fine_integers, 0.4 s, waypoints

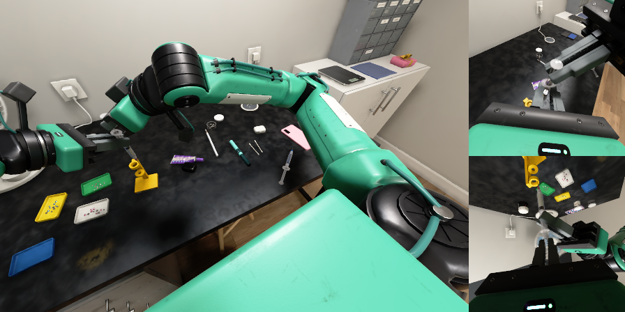R 511 31 281, 55 66 -51, -79 61 -6, 6. L 516 36 227, 36 -78 -51, -91 -41 -1, 13. Base. Camera 122 -40 507, 57 -34 -75, -51 -86 0
51140,3110,28108,-9831,19067,4832,615,51558,3563,22674,19725,-12842,11281,1262,0,0,0

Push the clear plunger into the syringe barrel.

51108,3134,27375,-9918,19263,4792,0,51550,3660,23048,19666,-12762,11331,802,-9,0,-3
